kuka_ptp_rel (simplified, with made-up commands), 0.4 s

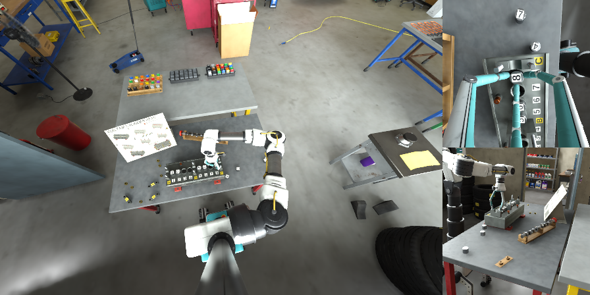R joints 79 32 -92 106 -103 90 112, 426 -60 132, 0 -9 -100, -79 61 -5, 31, tips 0 -24 199, 22 13 200, -14 9 199. Torso joints 438. Base. Camera 44 -21 1144, 45 -10 -89, -23 -97 0

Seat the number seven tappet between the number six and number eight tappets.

PTP_REL {A1 5.18, A2 1.38, A3 4.06, A4 2.19, A5 6.49, A6 5.20, A7 -2.90}
GRIP(38.9)
SET_thumb({thumb_x 0.0, thumb_y -0.6, thumb_z 1.0})
SET_index({index_x 1.4, index_y 0.2, index_z 0.8})
SET_middle({middle_x -8.0, middle_y 4.7, middle_z 1.1})
